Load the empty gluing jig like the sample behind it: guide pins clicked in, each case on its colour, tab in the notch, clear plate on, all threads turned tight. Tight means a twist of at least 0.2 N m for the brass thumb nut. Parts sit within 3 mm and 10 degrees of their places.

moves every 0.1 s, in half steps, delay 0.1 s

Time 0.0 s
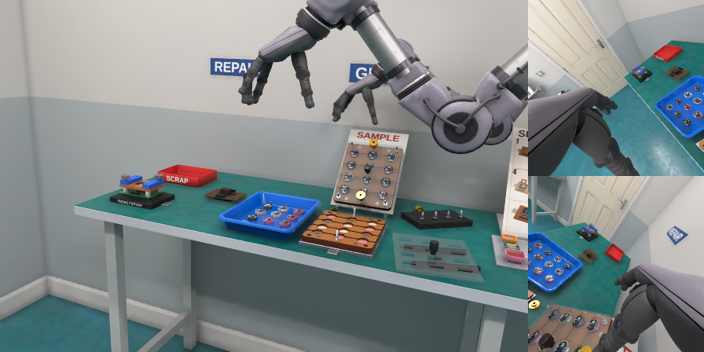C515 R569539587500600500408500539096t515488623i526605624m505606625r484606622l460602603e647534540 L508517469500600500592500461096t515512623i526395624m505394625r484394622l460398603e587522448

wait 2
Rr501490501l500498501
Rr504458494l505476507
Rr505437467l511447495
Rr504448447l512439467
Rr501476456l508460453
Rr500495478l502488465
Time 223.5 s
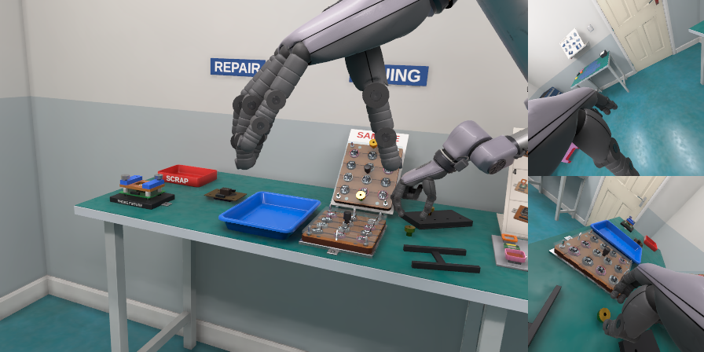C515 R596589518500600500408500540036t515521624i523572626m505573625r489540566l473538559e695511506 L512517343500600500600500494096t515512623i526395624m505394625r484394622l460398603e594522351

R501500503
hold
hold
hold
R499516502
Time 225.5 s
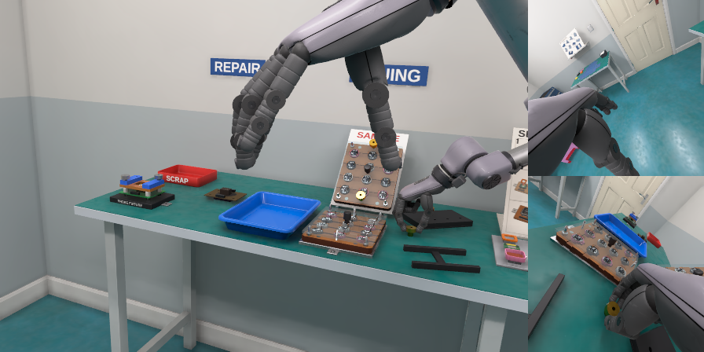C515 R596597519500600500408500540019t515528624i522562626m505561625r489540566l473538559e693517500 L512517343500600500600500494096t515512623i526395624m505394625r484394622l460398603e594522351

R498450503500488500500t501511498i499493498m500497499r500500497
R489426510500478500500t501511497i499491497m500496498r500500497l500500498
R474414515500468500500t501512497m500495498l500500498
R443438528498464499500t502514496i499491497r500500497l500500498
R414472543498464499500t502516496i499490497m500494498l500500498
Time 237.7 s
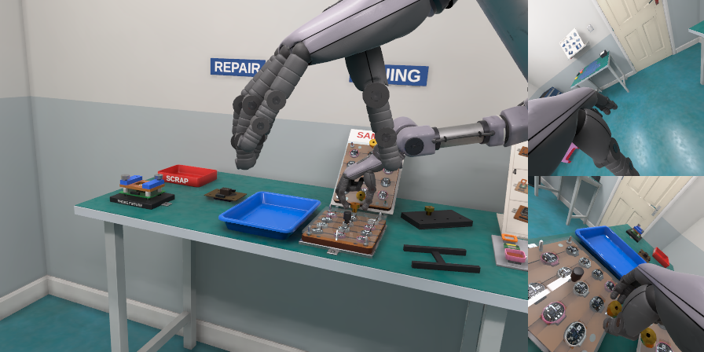C515 R564589535501600501400501508033t515523625i523571625m505571625r489540566l473538560e662520511 L512517343500600500600500494096t515512623i526395624m505394625r484394622l460398603e594522350

R500498504497408501500
R500496504497408501500t500502500m500499500
R498496503498402499500t500505500i500497500m500496500
R498498503498394499500t500506500i500496500m500495500
R497498501497390501500t500506500i500496500m500495500
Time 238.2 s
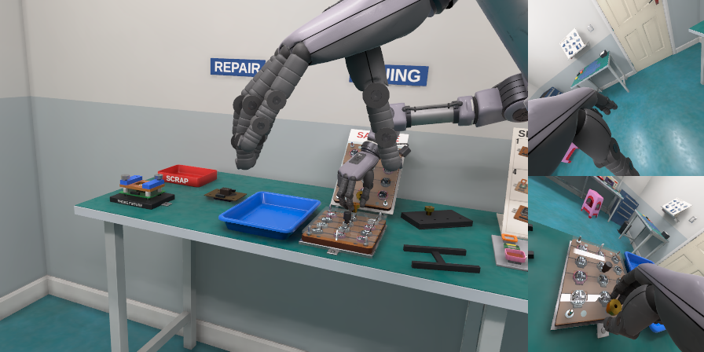C515 R564589536501600501429502429026t515527625i522568625m505568625r489540566l473538560e644515516 L512517343500600500600500494096t515512623i526395624m505394625r484394622l460398603e594522351

R497498501497394501500t500505500i500496500m500495500
R499496497498420499500t500505500i500496500m500495500
R500496496498460496500t500505500i500499500m500500499
Rt501509497i500497499m500497498
Rt502522492i499491497m500492496r500501498l500500498
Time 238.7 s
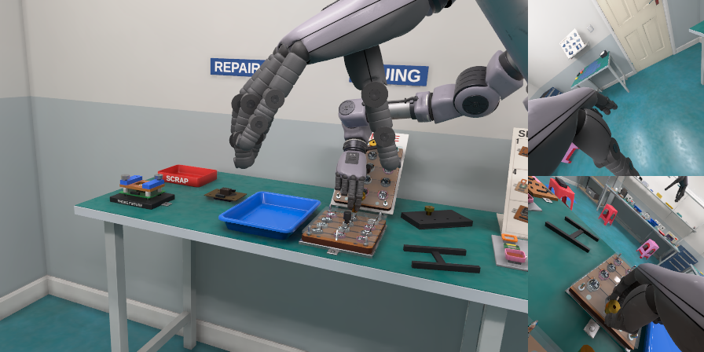C515 R563589536500600500477500403020t515531625i522567626m505564625r489540566l473538560e621512511 L512517343500600500600500494096t515512623i526395624m505394625r484394622l460398603e594522351

R501500498t504532485i499484494m500484493r500500497
R501500498500526500500t505534484i499483494m500484493l500500497
R501502498500568500500m500484493r500500497
R504500498500598500500i499483495r500500497l500500498
R502500497500608500500l500500498
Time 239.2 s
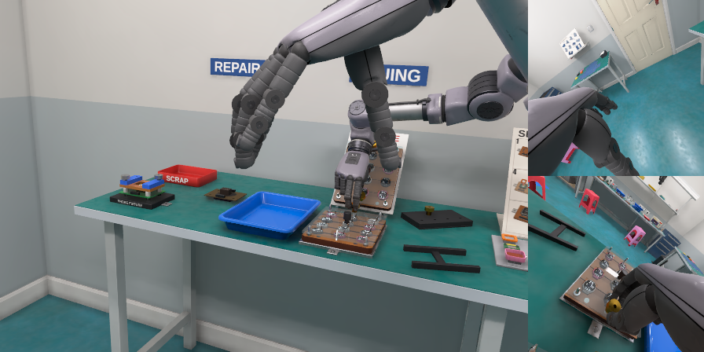C515 R563589536501600501449501414015t514533624i522565625m505562624r489540562l473538557e630514513 L512517343500600500600500494096t515512623i526395624m505394625r484394622l460398603e594522351

R502500497499608502500r500500497l500500498
R500500496499600502500
R500500496499594502500r500501497l500501498
R499500494501594503500
R498500496501592503500
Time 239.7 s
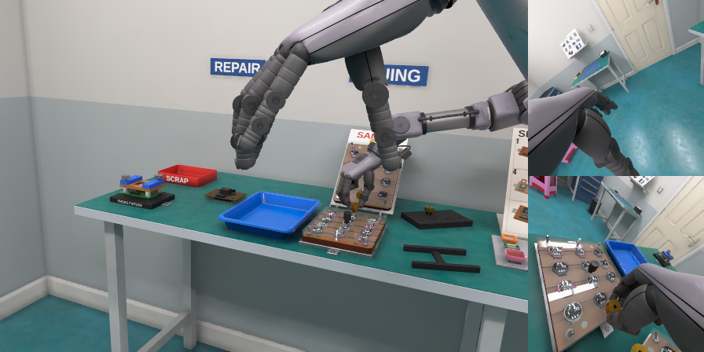C515 R564589536502600500400502495015t513533624i522565625m505562624r488541557l473539553e661518514 L512517343500600500600500494096t515512623i526395624m505394625r484394622l460398603e594522350

R496500495501596503500t508533484r500501499l500501498
R496500495502600501500
R495500497502608501500
R495500497502612501500
R494500499502612501500
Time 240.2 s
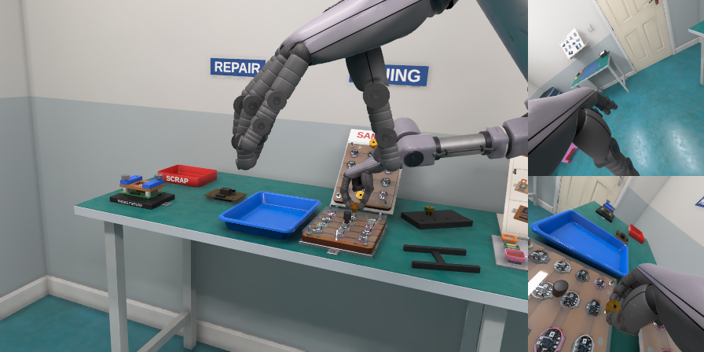C515 R564589536500600499427501569016t514533624i522565625m505562624r488542556l472539551e661528500 L512517343500600500600500494096t515512623i526395624m505394625r484394622l460398603e594522351

R493500500501612498500
R493498500501612498500
R494498501501612498500
R494500501501612498500
R493498503501612498500
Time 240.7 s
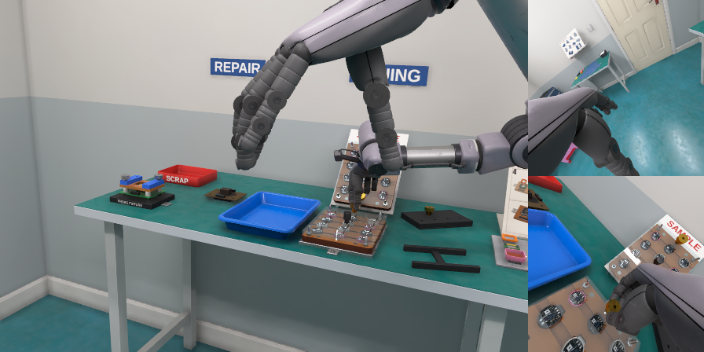C515 R563589535500600499518501598016t514533624i522565625m505561624r488542556l472539551e639535484 L512517343500600500600500494096t515512623i526395624m505394625r484394622l460398603e594522351

R495498504501610498500
R497498505501610498500t507532485m500487494r500501499l500501499
R497498505501608498500t503516495i499492498m500493498
R498498503501598498500t500499500i500499500m500499500r500499500l500499500
R500498504500576500500i500501500m500501500r500499501l500499501
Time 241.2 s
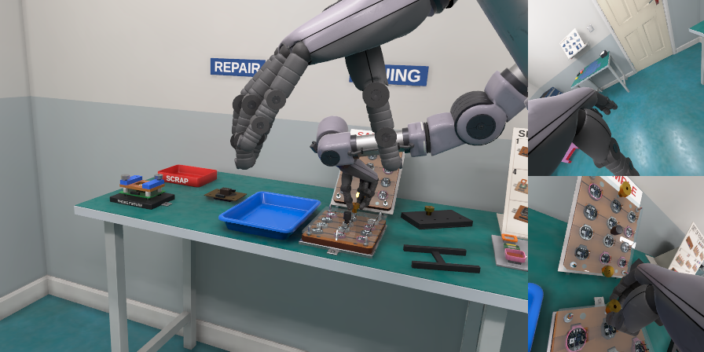C515 R563589536500600500594500534017t514532624i522565625m505562625r488543556l472540551e605519485 L512517343500600500600500494096t515512623i526395624m505394625r484394622l460398603e594522351

R499498502500508500500t501500500
R500500500500444500500t501500500i500501500
R501502498500406500500t501499500i500502500m500499499
R500500500500394500500t500495500i501505500m500504500r500500501l500500501
R500498500500388500500t500491500i501506500m500508500r500499505l500499504
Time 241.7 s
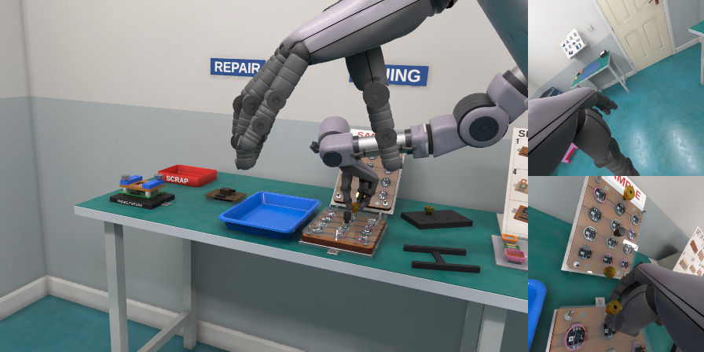C515 R563589536500600500571500570023t514529624i522568625m505565625r488542557l472539552e617528483 L512517343500600500600500494096t515512623i526395624m505394625r484394622l460398603e594522351

R500500500500390500500t501494500m500508500r500498506l500499505
R501500498500392500500i500501500m500504500r500498506l500499505
R503500499500390500500i500498500m500499500r500499505l500499504
R503500499499388502500r500500503
R502500501499388502500
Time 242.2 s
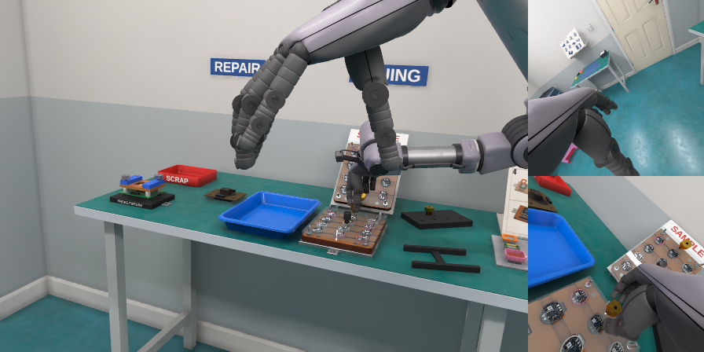C515 R563589535501600500491500600034t515523624i523571625m505571625r489540565l473538558e640535484 L512517343500600500600500494096t515512623i526395624m505394625r484394622l460398603e594522350

R500500500499388502500l500500501
R500500500499390502500r500500501
R502500501498390503500
R502498504498394503500
R501498503499398502500
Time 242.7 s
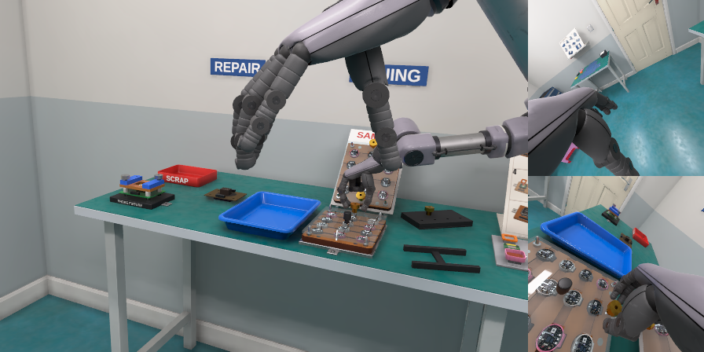C515 R564589535501600500412501547033t515523624i523571625m505570625r489540566l473538559e661528501 L512517343500600500600500494096t515512623i526395624m505394625r484394622l460398603e594522350

R501498503497404501500
R501500503497408501500
R500498504497408501500
R498498503498408499500t500502500i500498500
R496498502498402499500t500505500i500495500m500496501
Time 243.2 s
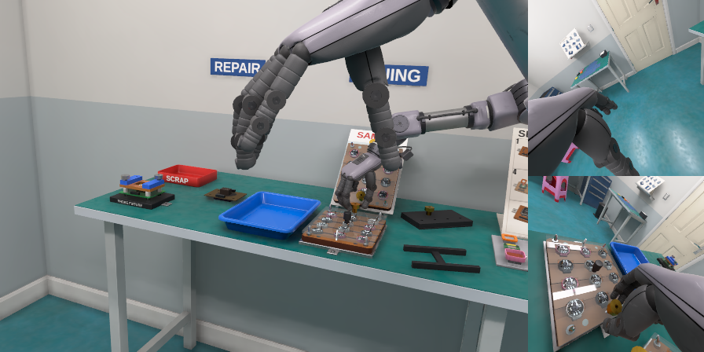C515 R564589536501600501410502456032t515523624i523570625m505570625r489540566l473538559e654515517 L512517343500600500600500494096t515512623i526395624m505394625r484394622l460398603e594522351

R496498502497396501500t500505500i499495500
R496496502497394501500t500505500i499495500m500495500
R497496501497396498500t500505500i500499500m500494500
R499496497497428498500t500504500m500494500
R500496496497468498500t500504500m500499500
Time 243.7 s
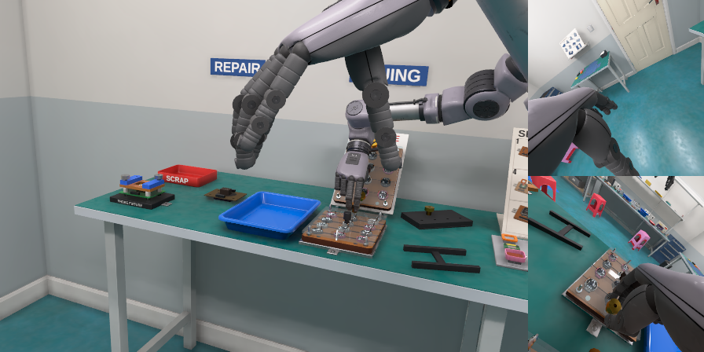C515 R563589536499600500470500404021t515529625i522567626m505564626r489540566l473538559e628513513 L512517343500600500600500494096t515512623i526395624m505394625r484394622l460398603e594522351

R506500499499492497500t500504499i500496499m500498499
Rt501516495i499490497m500493496r500501498l500500498
R501500498499504497500t503526489i499484495m500486493r500500497
R502502501501536498500t505533485i499482494m500483492l500500497
R502502501500574500500r500500497
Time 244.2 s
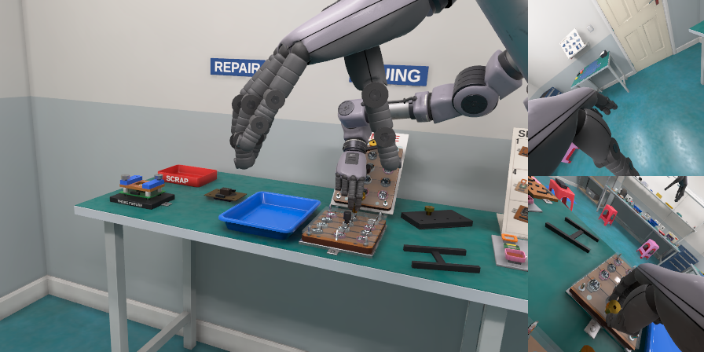C515 R563589536500600500475500403016t514532624i522564625m505561625r489540564l473538558e620511511 L512517343500600500600500494096t515512623i526395624m505394625r484394622l460398603e594522351

R504500498500600500500i498482494r500500497l500500498
R504500498500610500500l500500498
R503500495499606502500r500500497l500500498
R503500495499598502500
R500500496499594502500t506532485r500501497l500501498
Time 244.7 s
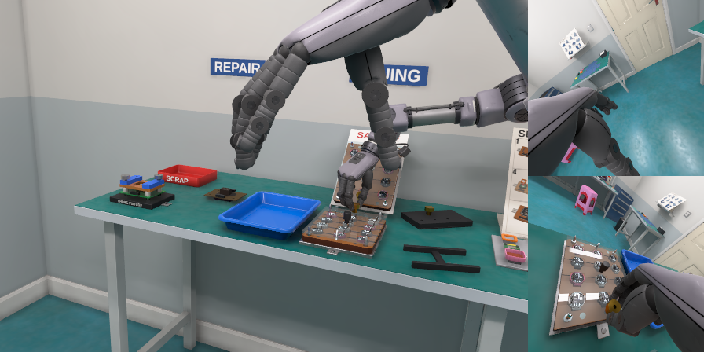C515 R564589536502600500409502458015t514533624i522564625m505562625r489540560l473538555e651515517 L512517343500600500600500494096t515512623i526395624m505394625r484394622l460398603e594522350

R500500496501592503500
R499500494501594503500
R499500494501600503500i498481493r500501498l500501498
R498500496502602501500
R495500497502606501500
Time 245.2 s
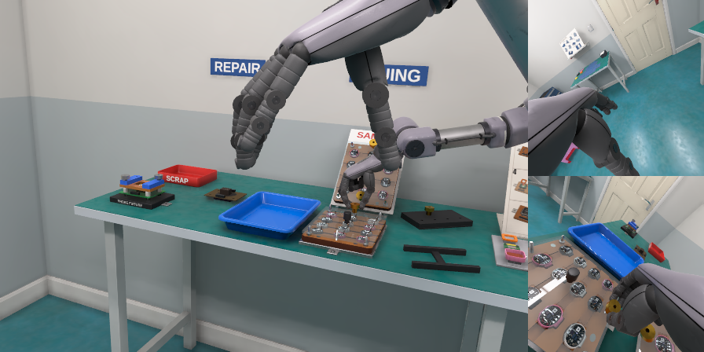C515 R564589536501600499412501548015t514533624i522564625m505562625r488542556l472539552e663526503 L512517343500600500600500494096t515512623i526395624m505394625r484394622l460398603e594522351

R495500497500610500500
R496500500500612500500
R496500500501614498500
R496500500501614498500
R496498500501614498500t507533485r500501500l500501499
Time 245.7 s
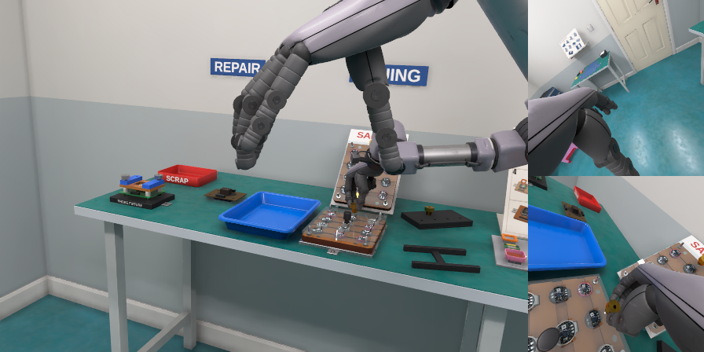C515 R564589536500600499482501598015t514532624i522564625m505561625r488542556l472539551e649534489 L512517343500600500600500494096t515512623i526395624m505394625r484394622l460398603e594522351

R494498501501612498500
R494500501501612498500
R496498502501612498500
R496498502501610498500t506529488i499485495m500487494
R498498503499602497500t503512496i499493498m500494498
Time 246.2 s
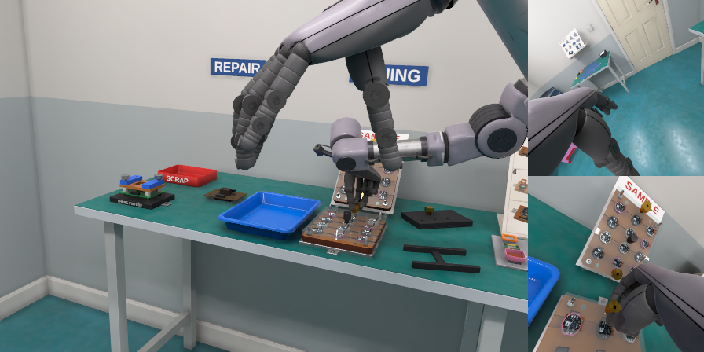C515 R563589535499600500579500562015t514532624i522564625m505561625r488543556l472540550e615527483 L512517343500600500600500494096t515512623i526395624m505394625r484394622l460398603e594522351

R497498505499598497500t500499500i500500499m500499500
R498498503500562500500i500501500m500501500
R499498502500496500500
R500500500500434500500t501500500i500501500m500500499
R501500498500402500500t501499500i500502500m500500499
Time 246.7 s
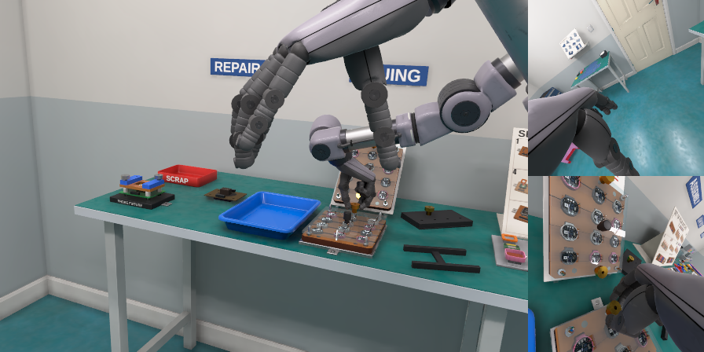C515 R563589536500600500594500535020t514529624i522566625m505564625r488543556l472540550e603518486 L512517343500600500600500494096t515512623i526395624m505394625r484394622l460398603e594522351

R498500499500394500500t500494500i501506500m500505500r500499502l500499502
R500500500500388500500t500492500i501507500m500508500r500499505l501498505
R500500500500390500500t500494500i500504500m500507500r500497507l501497506
R503500499502390501500t501498500i500501500m500503500r500498506l500498505
R501500498501390503500i500498500r500499505l500500504
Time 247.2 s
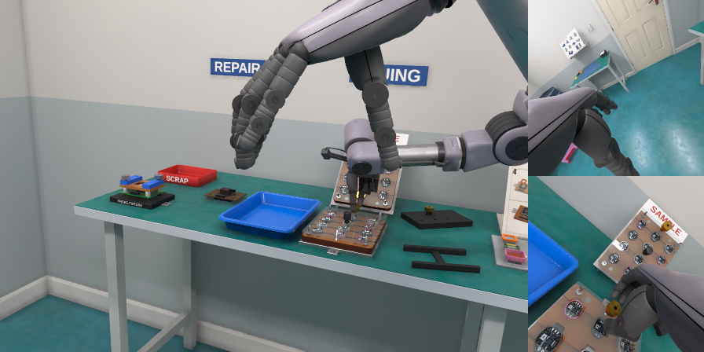C515 R563589536501600500517500599035t515522624i523572625m505572625r489540563l473537556e636534483 L512517343500600500600500494096t515512623i526395624m505394625r484394622l460398603e594522350

R501500498499388502500m500499500
R502500501499388502500r500500502l500500502
R502500501499388502500
R502500501497390501500
R500500500497392501500
